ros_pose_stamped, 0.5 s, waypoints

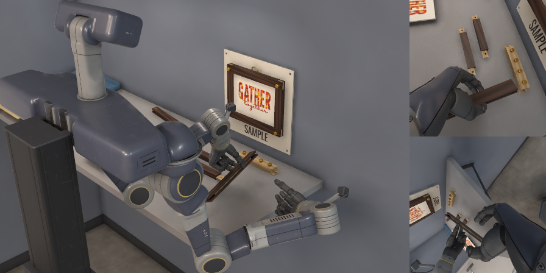R 518 -155 1042, 11 97 23, 40 17 -90, 54, tips 15 12 124, 24 81 126, 6 82 125, -10 40 66, -22 39 59. L 575 69 1009, 53 -38 -75, 5 -88 48, 23, tips 15 -26 124, 24 -63 126, 6 -64 125, -10 -41 57, -22 -40 52. Base. Camera -607 -1062 1964, 60 65 -46, 73 -69 -3
right_pose: {position: {x: 0.5183, y: -0.1552, z: 1.0423}, orientation: {x: -0.614, y: -0.083, z: -0.195, w: 0.761}}
right_gripper: {position: 0.0544}
right_thumb: {thumb_x: 0.0147, thumb_y: 0.0121, thumb_z: 0.1241}
right_index: {index_x: 0.0239, index_y: 0.0813, index_z: 0.1257}
right_middle: {middle_x: 0.0065, middle_y: 0.0816, middle_z: 0.1250}
right_ring: {ring_x: -0.0097, ring_y: 0.0396, ring_z: 0.0662}
right_little: {little_x: -0.0216, little_y: 0.0389, little_z: 0.0595}
left_pose: {position: {x: 0.5755, y: 0.0692, z: 1.0087}, orientation: {x: 0.932, y: 0.094, z: 0.264, w: 0.231}}
left_gripper: {position: 0.0229}
left_thumb: {thumb_x: 0.0150, thumb_y: -0.0259, thumb_z: 0.1243}
left_index: {index_x: 0.0238, index_y: -0.0634, index_z: 0.1258}
left_middle: {middle_x: 0.0064, middle_y: -0.0644, middle_z: 0.1252}
left_ring: {ring_x: -0.0096, ring_y: -0.0412, ring_z: 0.0571}
left_little: {little_x: -0.0215, little_y: -0.0401, little_z: 0.0521}
base: {forward: 0.0000, left: 0.0000, turn_left: 0.000}

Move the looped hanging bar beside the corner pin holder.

right_pose: {position: {x: 0.5147, y: -0.1246, z: 1.0388}, orientation: {x: -0.614, y: -0.083, z: -0.195, w: 0.761}}
right_gripper: {position: 0.0550}
right_thumb: {thumb_x: 0.0149, thumb_y: 0.0116, thumb_z: 0.1245}
right_index: {index_x: 0.0241, index_y: 0.0811, index_z: 0.1256}
right_ring: {ring_x: -0.0097, ring_y: 0.0397, ring_z: 0.0658}
right_little: {little_x: -0.0212, little_y: 0.0388, little_z: 0.0594}
left_pose: {position: {x: 0.5689, y: 0.0694, z: 1.0273}, orientation: {x: 0.867, y: 0.083, z: 0.303, w: 0.388}}
left_gripper: {position: 0.0083}
left_thumb: {thumb_x: 0.0171, thumb_y: -0.0444, thumb_z: 0.1196}
left_index: {index_x: 0.0227, index_y: -0.0538, index_z: 0.1229}
left_middle: {middle_x: 0.0060, middle_y: -0.0564, middle_z: 0.1221}
left_ring: {ring_x: -0.0106, ring_y: -0.0421, ring_z: 0.0561}
left_little: {little_x: -0.0218, little_y: -0.0418, little_z: 0.0505}
base: {forward: 0.0001, left: 0.0000, turn_left: 0.000}
